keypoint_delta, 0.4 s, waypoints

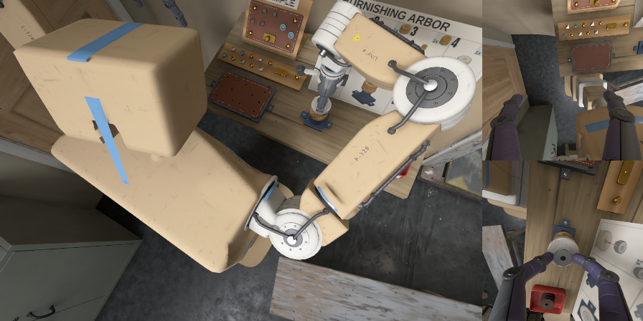R 143 708 380, 0 100 0, 34 0 94, 29, tips 0 -23 146, 0 23 147. L -278 489 545, 0 100 0, 85 0 -53, 126, tips 0 75 146, 0 -74 147. Base. Camera 848, -13 95 28, 99 14 0

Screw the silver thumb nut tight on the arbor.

R501500500542501491455500511t500493500i500506500 L500500501 B500500501
